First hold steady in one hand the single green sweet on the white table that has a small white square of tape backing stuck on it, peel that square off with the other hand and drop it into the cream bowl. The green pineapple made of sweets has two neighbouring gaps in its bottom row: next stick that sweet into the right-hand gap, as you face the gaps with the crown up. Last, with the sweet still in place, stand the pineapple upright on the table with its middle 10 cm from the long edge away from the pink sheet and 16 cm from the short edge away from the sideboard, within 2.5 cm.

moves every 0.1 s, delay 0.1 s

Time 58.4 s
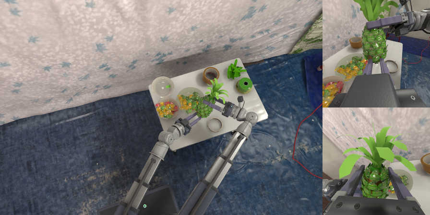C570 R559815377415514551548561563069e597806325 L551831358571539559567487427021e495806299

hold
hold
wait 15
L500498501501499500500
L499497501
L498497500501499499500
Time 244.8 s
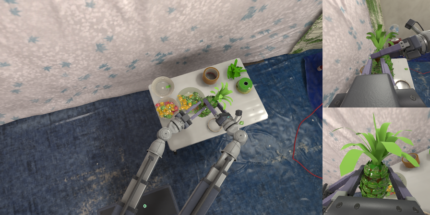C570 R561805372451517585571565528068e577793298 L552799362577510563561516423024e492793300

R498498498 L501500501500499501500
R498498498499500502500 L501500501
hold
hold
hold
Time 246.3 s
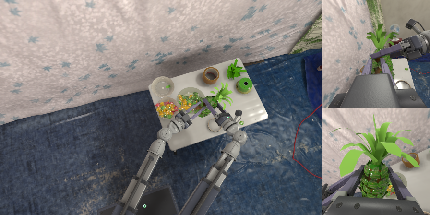C570 R561804372451517585571565528068e577793298 L552799362577510564562516423024e493793300

hold
hold
hold
hold
hold
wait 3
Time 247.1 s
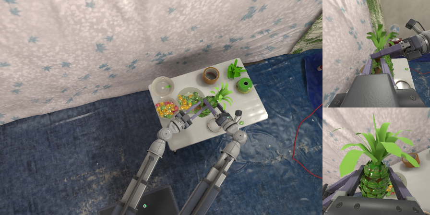C570 R561804372451517585571565528068e577793298 L552799362577510564562516423024e493793300

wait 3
R499498499
R500498500500500500500 L500499500
R500499500 L499499500
L499498499500500500500
R500499500 L498497498
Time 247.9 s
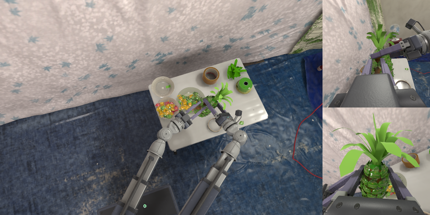C570 R561804372451517585571565528068e577793298 L552799362577510564562517423024e493793300

R500499500500500499500 L496495496501500499500
L494492494502501498500
L492489492503501497500
L490486490504501496500
L490485489504501495500
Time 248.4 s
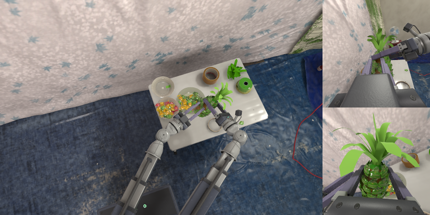C570 R561805372451518585571564528068e577793298 L550797360577505563562517423024e490793298

L493489492
hold
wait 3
L499498500500500500500
hold
hold
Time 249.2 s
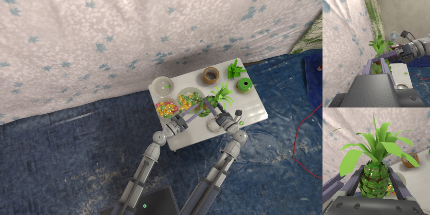C570 R561805372451518585571564528068e577793298 L547793357578499563562517423024e488793295

hold
hold
hold
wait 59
R507498503499498501500 L495499496499500499500
R515499507499496501500 L491499492498499499500
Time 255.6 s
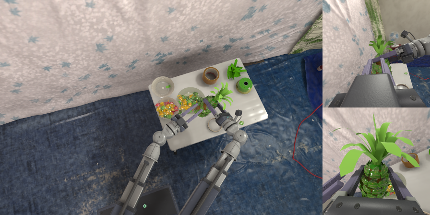C570 R562805372451518585571564528068e577793298 L547793357578499563562517423024e487793295

R525499511499495501500 L486499488498499498500
R532499513499493502500 L482499485497499498500
R536498512498492502500 L480499484497498497500
R536498510498493502500 L481499484497498498500
R536498507499493502500 L483499484497499498500
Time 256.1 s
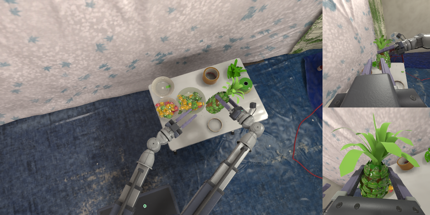C570 R578805378440518578565568534068e596793309 L539793350576499565564511424024e481793288

R537497505499493502500 L483499484497499497500
R538497503499493502500 L484499485497498497500
R537497502499493502500 L484499485497498498500
R538497501499493502500 L484499485497499498500
R536497499499494501500 L485499486498499498500
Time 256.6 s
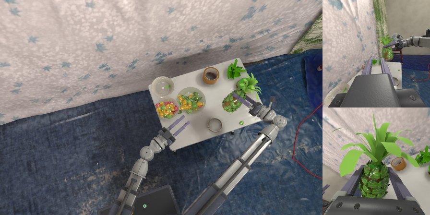C570 R599804380430517569558571541068e622793319 L530793341575500567567503426024e474793277

R529498498499495501500 L489499489498499498500
R520497498499496501500 L492499492
R510498499
R503498500 L498499499
hold
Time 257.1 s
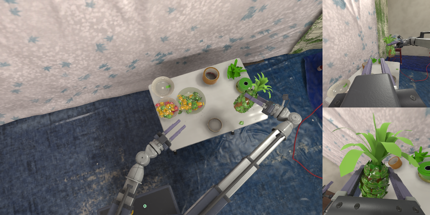C570 R611804380425517564553572544068e639793323 L526793337574500567567500426024e470793272

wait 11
R499499499 L499500499
R499504499e500506500 L499505499e501506499
R499512500e500514500 L499513500e501514500
R499520500e500520500 L500521500e501520500
R499524500e500522500 L500525500e501522500
